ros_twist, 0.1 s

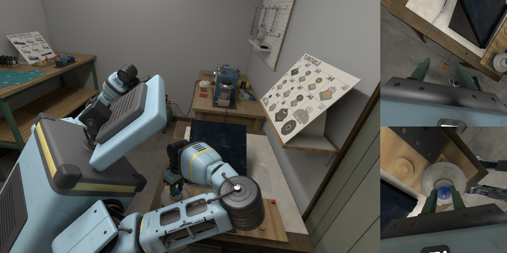R 391 -118 100, 0 0 -100, -99 -16 0, 33. L 484 272 280, 38 -19 -91, -42 -91 1, 65. Base. Camera 26 -569 756, 58 64 -51, 77 -63 8

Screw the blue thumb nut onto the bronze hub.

right_twist: {linear: {x: 0.000, y: 0.000, z: 0.000}, angular: {x: 0.00, y: 0.00, z: 0.00}}
right_gripper: {position: 0.046}
left_twist: {linear: {x: 0.000, y: 0.000, z: 0.000}, angular: {x: 0.00, y: 0.00, z: 0.00}}
left_gripper: {position: 0.065}
cmd_vel: {linear: {x: 0.000, y: 0.000}, angular: {z: 0.00}}
